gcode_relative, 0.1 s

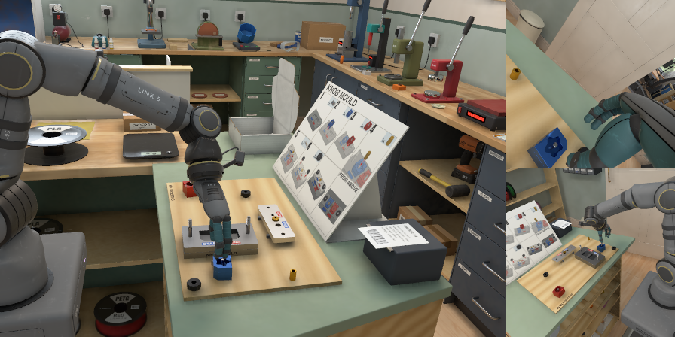R 433 -83 945, 0 0 -100, 7 -100 0, 44, tips 13 12 105, 20 68 105, 5 68 105. Base. Camera 305 -785 1398, 24 89 -39, 97 -23 5

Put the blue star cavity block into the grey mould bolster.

G91 G1 X1.6 Y2.7 Z-3.0 A-0.1 B0.1 C-1.7 S49.8
